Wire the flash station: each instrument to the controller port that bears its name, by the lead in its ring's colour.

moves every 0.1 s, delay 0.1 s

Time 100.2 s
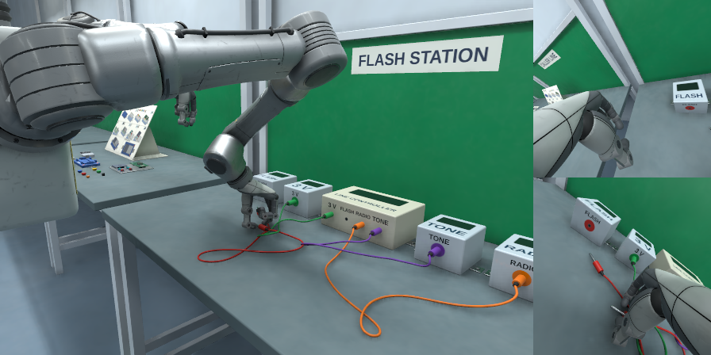C515 R495594478501600498582500557009t517533622i518569624m507547580r489543571e518488414 L442532523505600498484499401009t517467622i518431624m507453580r489457571e361465540

R508499487
R506499489
R504500492
R502500495
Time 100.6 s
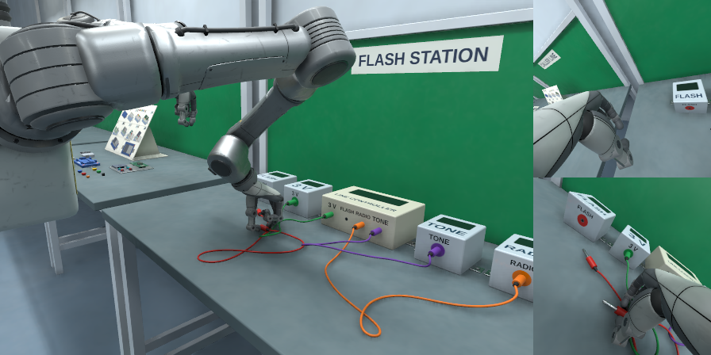C515 R498594473501600498582500557009t517533622i518569624m507547580r489543571e521487410 L442532523505600498484499401009t517467622i518431624m507453580r489457571e361465540

R501500497
R501500498
hold
hold
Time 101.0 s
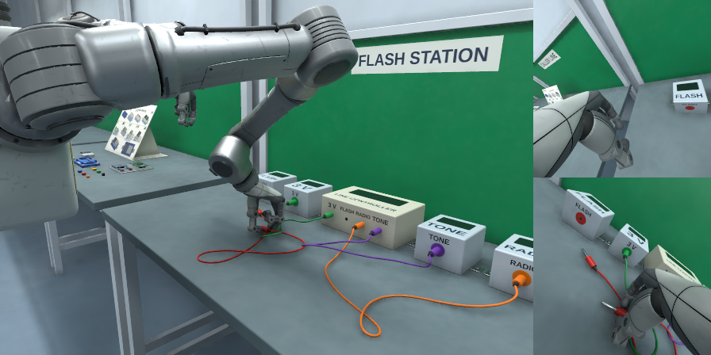C515 R499594473501600498582500557009t517533622i518569624m507547580r489543571e521487409 L442532523505600498484499401009t517467622i518431624m507453580r489457571e361465540

Ri499501500
hold
Rt500502500i500497500
Rt501504500i501495500
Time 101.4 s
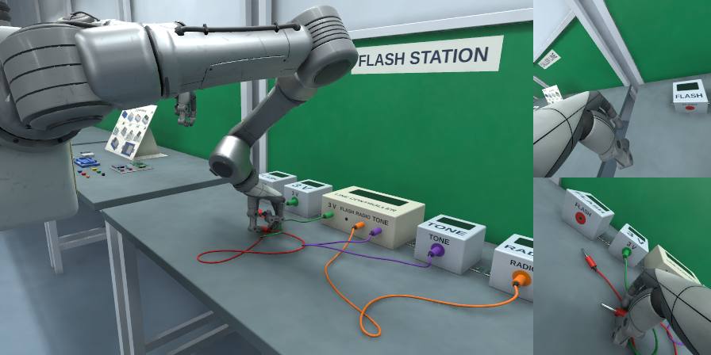C515 R499594473501600498582500557009t517533622i518569623m507547580r489543571e521487409 L442532523505600498484499401009t517467622i518431624m507453580r489457571e361465540

hold
Rt501504500i501495500
Rt500504500i500495500
Rt500501500i500495500
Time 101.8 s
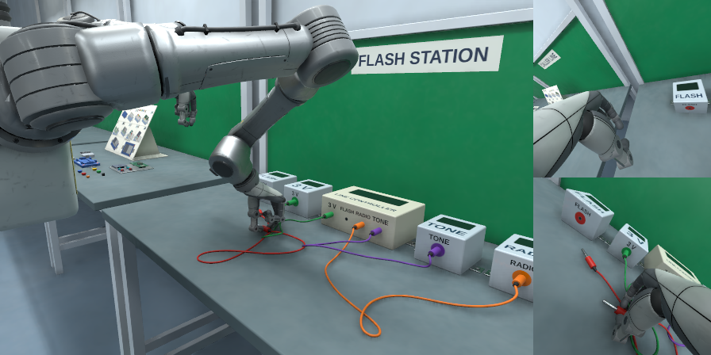C515 R499594472501600498582500557003t517536622i519565624m507547580r489543571e521487409 L442532523505600498484499401009t517467622i518431624m507453580r489457571e361465540

Rt501506498i501493497
Rt502521491i504479487m500500497r500500497
Rt505534482i508469476
Rt505538478i508466472m500500496r500500497
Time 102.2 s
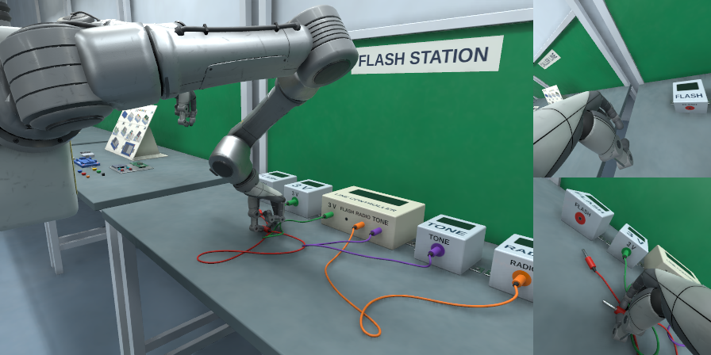C515 R499594472501600498582500557000t518538622i519562623m507547579r489543571e521487409 L442532523505600498484499401009t517467622i518431624m507453580r489457571e361465540

R499497499t505537478i507467473m500500497r500500497
R500494499t505537478i508467474m500500497r500500497
R500486498500502500500t505536478m500500497r500500497
R501476497500505500500t505536478m500500497r500501497
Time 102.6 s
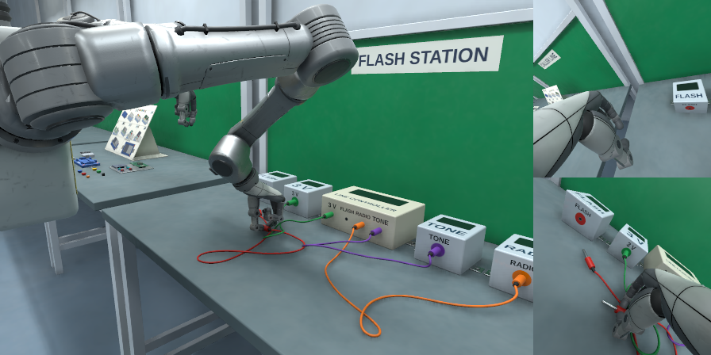C515 R499593472501600498582500557000t518540622i519562623m507547575r489543566e521486409 L442532523505600498484499401009t517467622i518431624m507453580r489457571e361465540

R506470494500512501500t505535478m500500497r500501497
R514471486500525502500t505535478m500500497r500501497
R521477479501536503500t505535478m500500497r500501497e503491490
R524487476501540504500t505535478m500501497
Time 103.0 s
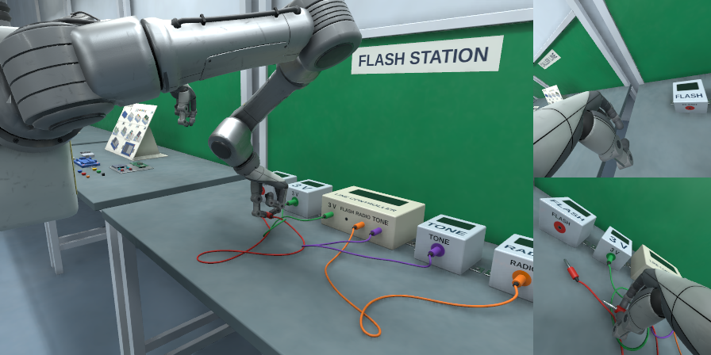C515 R502582470499600498592501540000t518541622i519562623m507547571r489544563e522480405 L442532523505600498484499401009t517467622i518431624m507453580r489457571e361465540

R525494476501541504500t505535478r500501499
R524499476502541503500t505535478r500502499
R524500475502540503500t505536478
R525501474503540502500t505536478
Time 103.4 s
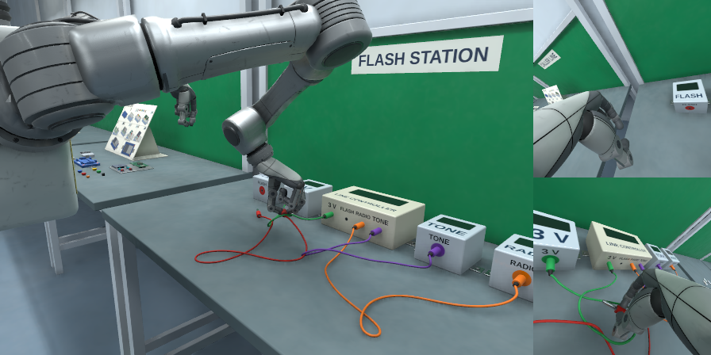C515 R512579461494600503598507482000t518541622i519562623m507548568r489546561e524481400 L442532523505600498484499401009t517467622i518431624m507453580r489457571e361465540

R524501475503537502500t505536478
R521501478502531501500t505536477
R517500483501523501500t505536477
R512500487501515500500t505536477
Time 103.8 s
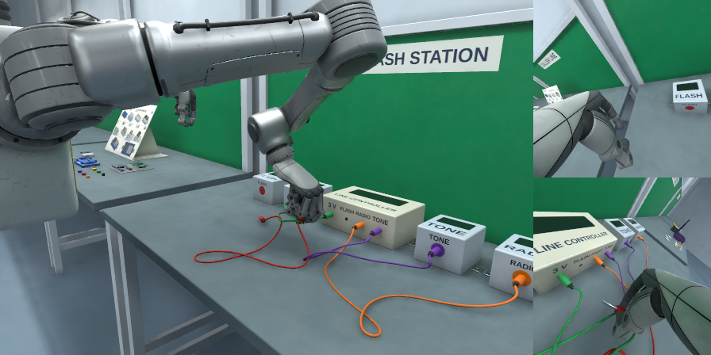C515 R522580451494599511576511436000t518541622i519563623m507548568r489547560e528485392 L442532523505600498484499401009t517467622i518431624m507453580r489457571e361465540

R508499492501509500500t505536477
R504499495t505536477
R501499498500501500500t505536477
Rt505536477
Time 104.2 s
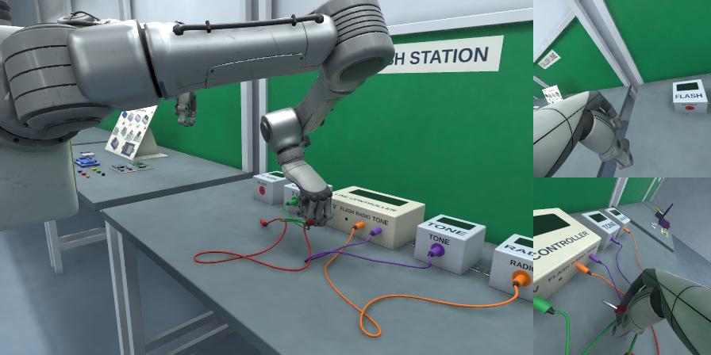C515 R526580448496599513565513425000t518541622i519563623m507548568r489547560e529486389 L442532523505600498484499401009t517467622i518431624m507453580r489457571e361465540

Rt505536477
R500499499t505536477
Rt505536477
Rt505536477
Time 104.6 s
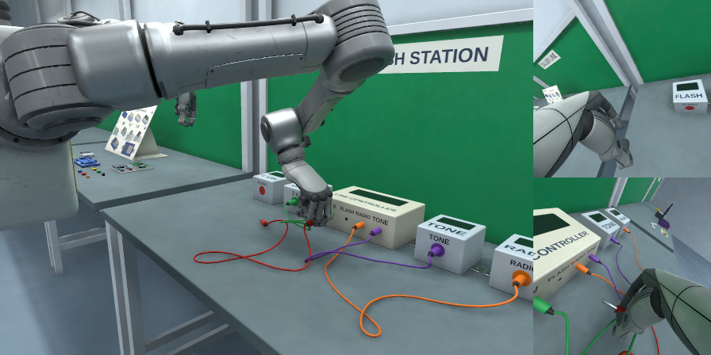C515 R526580448496599513565512425000t518541622i519563623m507548568r489547560e529486389 L442532523505600498484499401009t517467622i518431624m507453580r489457571e361465540

Rt505536477
Rt505536477
R501500500t505536477
R509505507500501499500t505536477
R518511515501502499500t505536477
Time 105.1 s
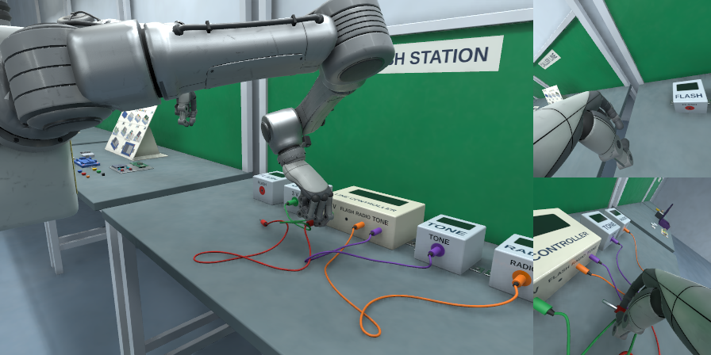C515 R527580448496599513565512425000t518541622i519563623m507548568r489547560e529486389 L442532523505600498484499401009t517467622i518431624m507453580r489457571e361465540

R525513523501503499500t505536477
R529512526501503499500t505536477
R526508523t505536477
R521504517t505536477
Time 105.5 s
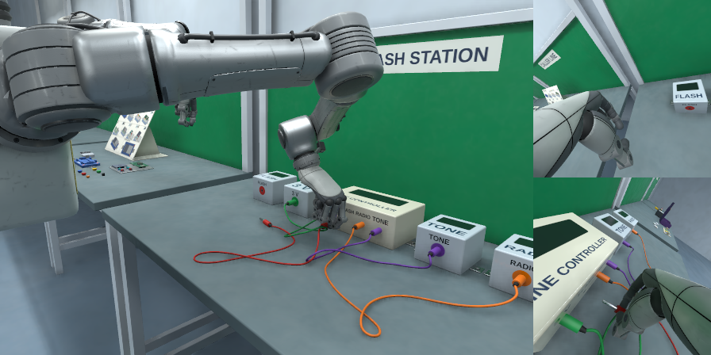C515 R538585458497599513562512422000t518541622i519563623m507548568r489547560e528491396 L442532523505600499484499401009t517467622i518431624m507453580r489457571e361465540

R515500512t505536477
R511499509t505536477
R509499508501500499500t505536477
R509499507t505536477
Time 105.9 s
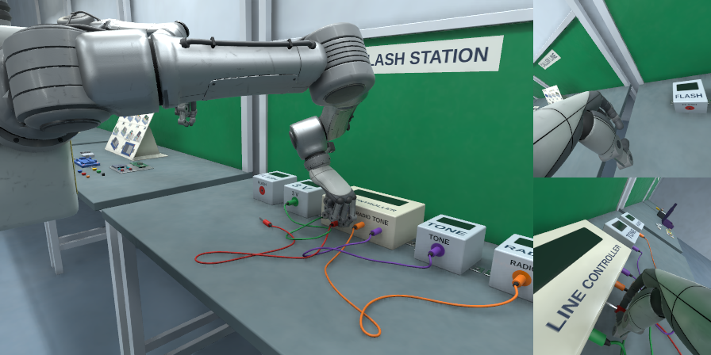C515 R544586464497599513562512422000t518541622i519563623m507548568r489547560e526494400 L442532523505600499484499401009t517467622i518431624m507453580r489457571e361465540

R508499506t505536477
R507499505t505536477
R505500503t505536477
Rt505536477
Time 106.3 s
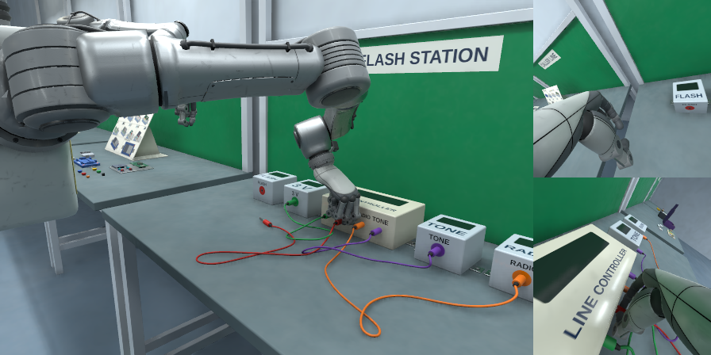C515 R546586466498599514562512422000t518541622i519563623m507548568r489547560e526495402 L442532523505600499484499401009t517467622i518431624m507453580r489457571e361465540

R503499501t505536477
Rt505536477
Rt505536477
Rt505536477
Rt503528485i506472482
Rt501510496i502489495
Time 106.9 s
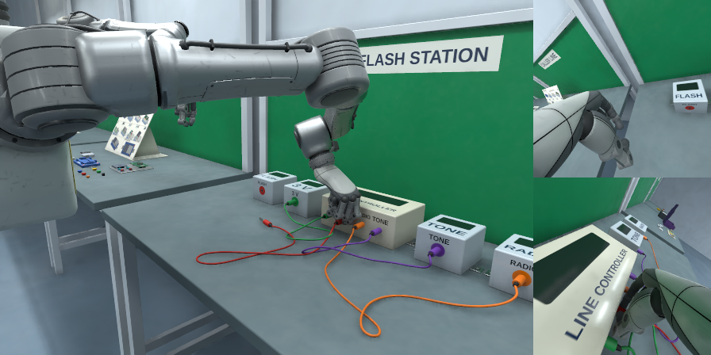C515 R547586466498599514562512422000t518541622i519563623m507548568r489547560e525496402 L442532523505600498484499401009t517467622i518431624m507453580r489457571e361465540

Rt500499500i500500501
Ri500501500
hold
Rt500500499i500501499
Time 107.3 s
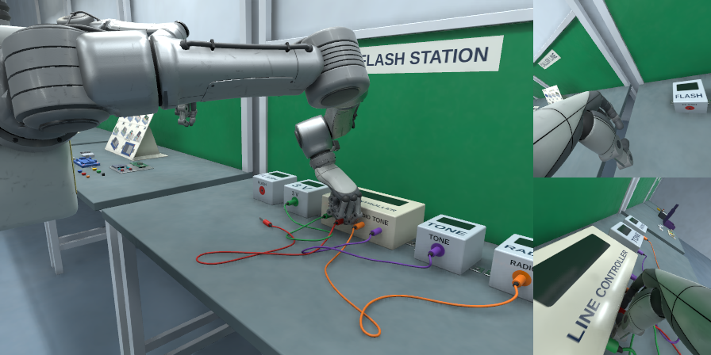C515 R547586467498599514562512422002t518538622i519564624m507548568r489547560e525496403 L442532523505600498484499401009t517467622i518431624m507453580r489457571e361465540

Rt500498499i500502499
Rt499494500i499505500m500499503r500498503
Rt499493500i499506500m500499507r500497507
Rt499496501i499503501m500498508r500497507
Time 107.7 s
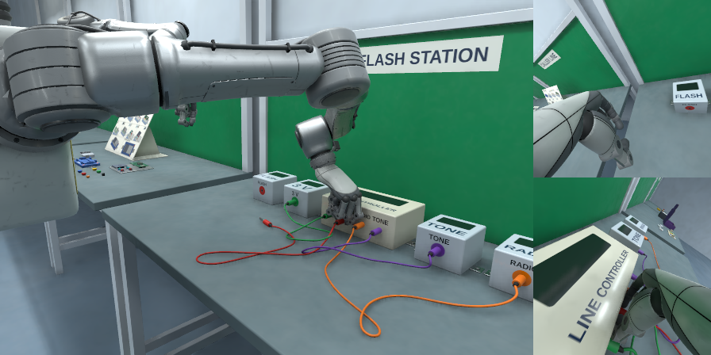C515 R547586467498599514562512422007t517535622i518568623m507548570r489546562e525496403 L442532523505600498484499401009t517467622i518431624m507453580r489457571e361465540

Rm500500507r500498507
R498500497500499500500i500500501m500500505
R496500494500498501500t500501500r500500503
R495500493499498501500m499500502
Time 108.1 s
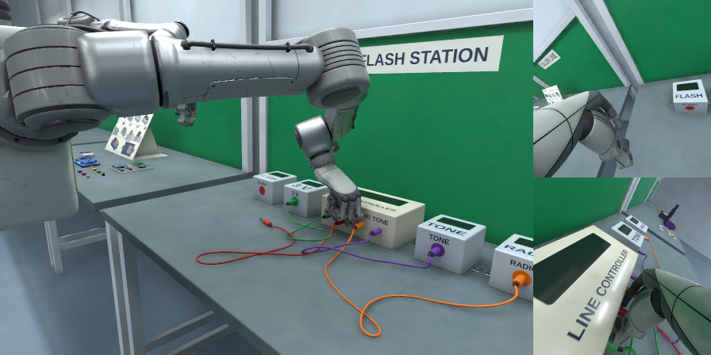C515 R547586466498599514562512423010t517532623i518569624m507547578r489543570e525496402 L442532523505600498484499401009t517467622i518431624m507453580r489457571e361465540

R496500493499498501500r500500501
R497500494r500500501
R498500496500499501500
Ri499502501
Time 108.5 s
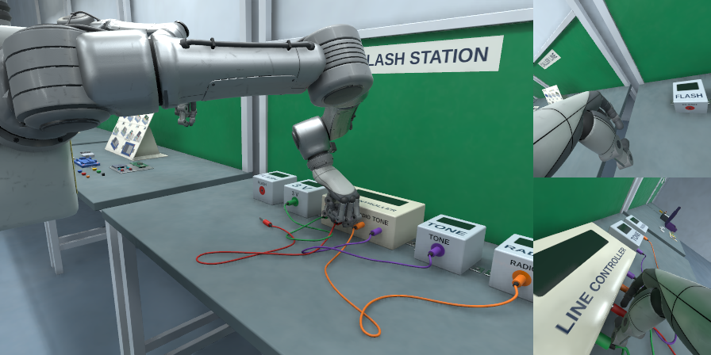C515 R545586464497599512564512424008t517533622i518568623m506547580r489543571e526495401 L442532523505600498484499401009t517467622i518431624m507453580r489457571e361465540

R500500498i499503501
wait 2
Rt500504500i500497500
Rt501505500i501495500
Rt501505500
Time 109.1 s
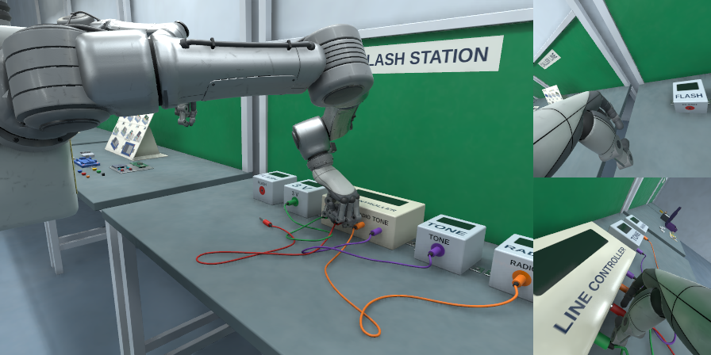C515 R545586464496599512564512424006t517534623i518567624m506547580r489543571e526495401 L442532523505600498484499401009t517467622i518431624m507453580r489457571e361465540

Rt500500499i501495500
Ri500495500
Ri500495500
Rt501507498i501493496
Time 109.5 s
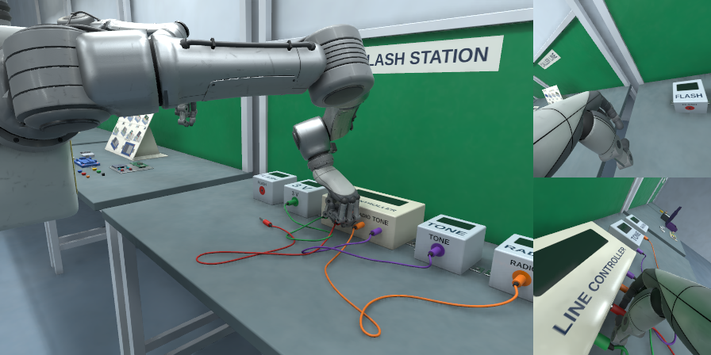C515 R545586464496599512564512424004t517534622i519562624m506547579r489543571e526495400 L442532523505600498484499401009t517467622i518431624m507453580r489457571e361465540

Rt502523491i504481487m500500498r500500497
Rt504536482i507470476m501500496
Rt505538479i508468473r500500497
R500499500t505537480m500500497r500500497
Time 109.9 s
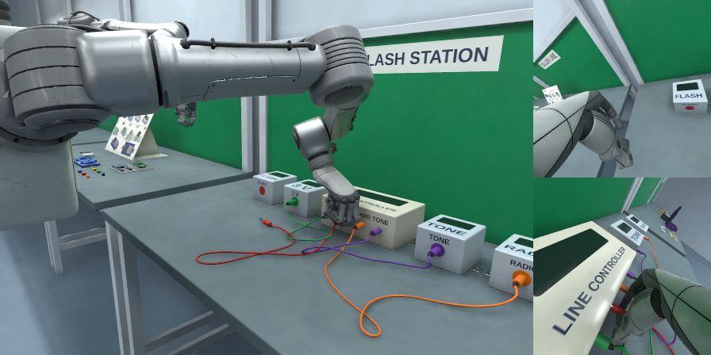C515 R545587464496599513564512424000t518538621i519560623m507547577r489543569e526495400 L442532523505600498484499401009t517467622i518431624m507453580r489457571e361465540

R502499501t505536480i508467473m500500497r500500497
R504499502t504535481m500500497r500500497
R506499503t504535481m500500497r500501497
R508499504t504535481m500500497r500501497
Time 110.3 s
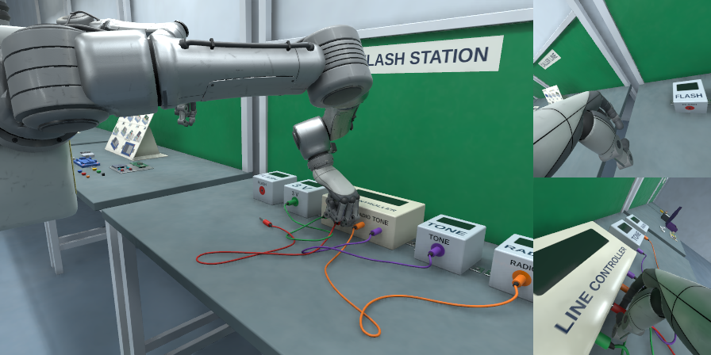C515 R545586464496599512564512425000t518539621i519561623m507547573r489543565e526495401 L442532523505600499484499401009t517467622i518431624m507453580r489457571e361465540

R508500505t504535480m500500497r500501497
R508499505t504535480m500501497r500501497
R507499503t504535480
R506499503t504535480m500501498r500501499
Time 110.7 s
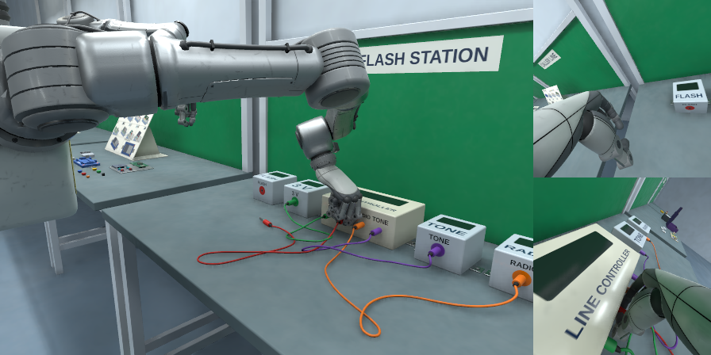C515 R547586466495599512564512425000t518539621i519561623m507547569r489545561e525496402 L442532523505600498484499401009t517467622i518431624m507453580r489457571e361465540

Rt505535480m500501499r500502499
Rt505535480
Rt505535480
Rt504535480
Rt504535480
Rt504535480
R504499501t504535480
R501499498t505535480
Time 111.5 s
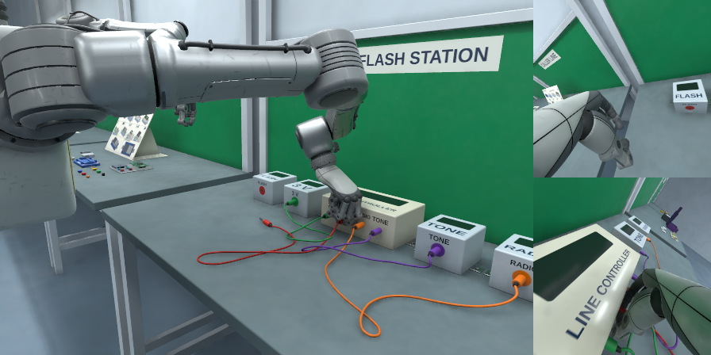C515 R547586466496599512564512425000t518539621i519562623m507548568r489547560e525496403 L442532523505600499484499401009t517467622i518431624m507453580r489457571e361465540

R499500496t505535480
Rt504535480
Rt504535480
Rt504534480
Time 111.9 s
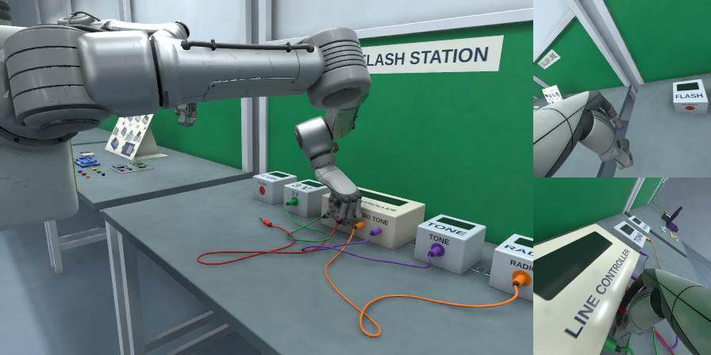C515 R547586466496599513564512425000t518540621i519562623m507548568r489547560e526496402 L442532524505600498484499401009t517467622i518431624m507453580r489457571e361465540

Rt504535480
Rt502519492i504480489 L495499504
R501499498t500501500i500499500 L487499514
R499493496t500499500i500501500 L477499526
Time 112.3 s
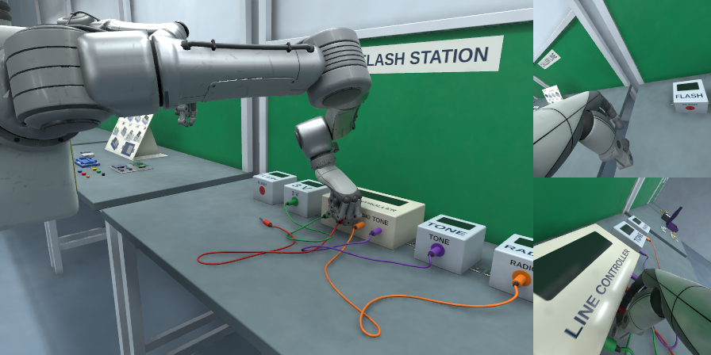C515 R547586466496599513564512425000t518539621i519562623m507548568r489547560e526496402 L442532524505600498484499401009t517467622i518431624m507453580r489457571e360465540

R495482493e501487495 L468499537
R486473489500497500500i500501499e502477490 L465499539
R474469486500491499500t500498500i500504500m500499502r500499502e503474485 L469498533
R466476490499482499500t499495500i499506500m500499506r500497506e501477489 L479498523
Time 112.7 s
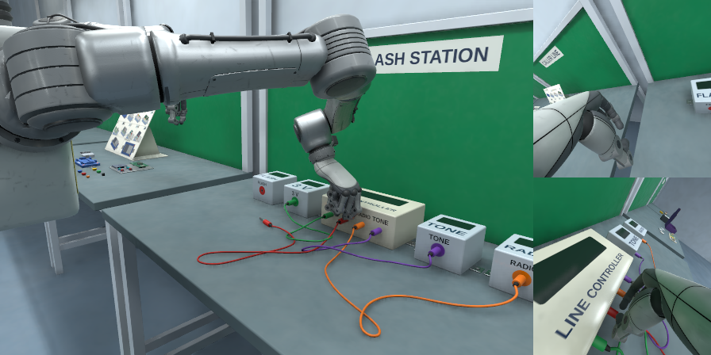C515 R545580464496599513566512425001t518538621i519563623m507548568r489547560e526490399 L430532538505600498484499401009t517467622i518431624m507453580r489457571e340468538

R464490501498473499500t499495501m500498508r500497507 L488499513
R465501511498467498500m500499508r500498507 L495499506
R467505515498465497500m500500506r500499505
R469505515498464497500m500500502r500500504 L500499499
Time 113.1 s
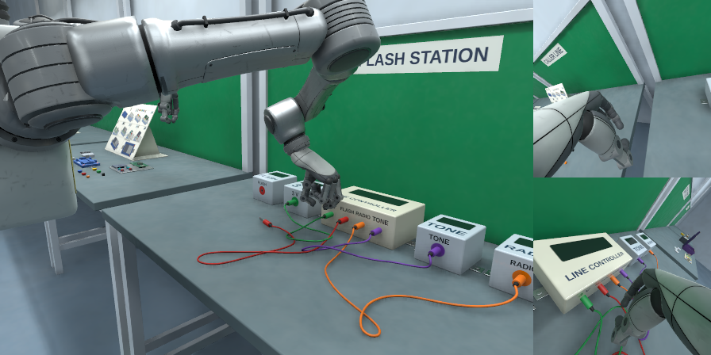C515 R530575463495599509588509453008t517533622i518569623m507546576r489544567e526482397 L423532545505600498484499401009t517467622i518431624m507453580r489457571e331469535

R470505514499464497500m500501502
R470505514500464498500
R469505515501464498500
R471504515501467498500
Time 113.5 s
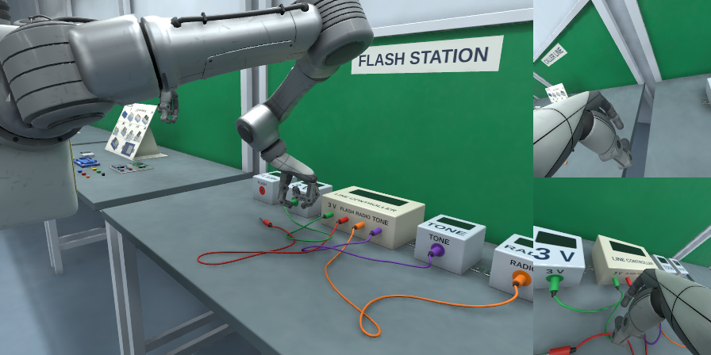C515 R517578470496600504600504503009t517533622i518569623m507547579r489544571e524480400 L423532545505600498484499401009t517467622i518431624m507453580r489457571e331469535

R473504514501473498500
R479503510501481498500
R485502506502488499500
R491501503501493500500
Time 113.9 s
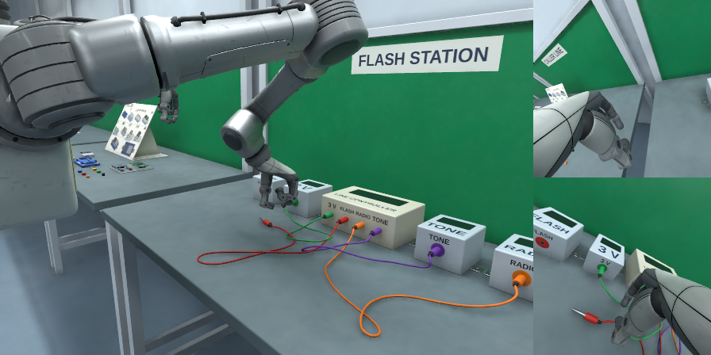C515 R506580476498600504591501542009t517533622i518569623m507547580r489544571e523479403 L423532545505600498484499401009t517467622i518431624m507453580r489457571e331469535

R496500501
R498500500501499500500
hold
R500499499
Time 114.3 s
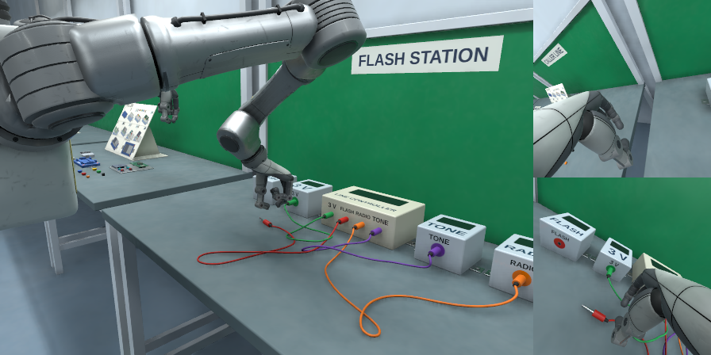C515 R504580477498600504588500548009t517533622i518569623m507547580r489544571e523480404 L424532545505600498484499401009t517467622i518431624m507453580r489457571e332469535

hold
hold
R498507502500499500500
R496515506e497510511
R495522508500499500500e495517516
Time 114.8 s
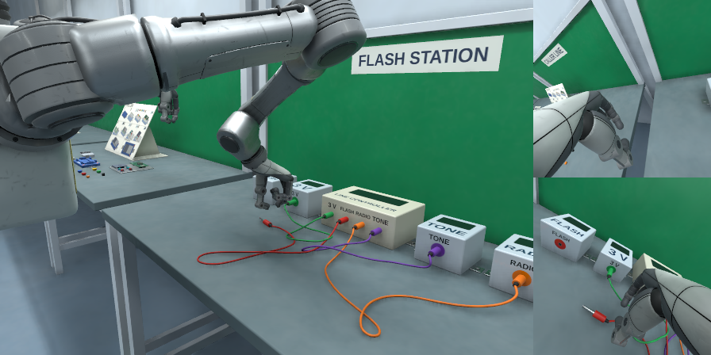C515 R504581478498600505587500549009t517533622i518569623m507547580r489544571e523480404 L423532545505600498484499401009t517467622i518431624m507453580r489457571e331469535

R496524507500499500500e496519514
R497523503
R498518501
R500512499
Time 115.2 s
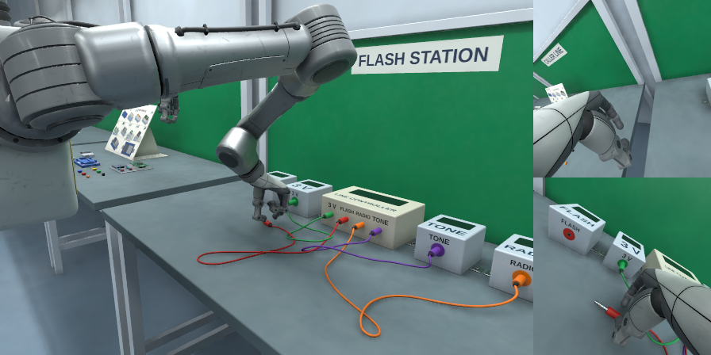C515 R502591481497600504587500550009t517533622i518569623m507547580r489544571e521487409 L424532545505600498484499401009t517467622i518431624m507453580r489457571e331469535

R500507499
R500503499
R500502499
Ri500501501
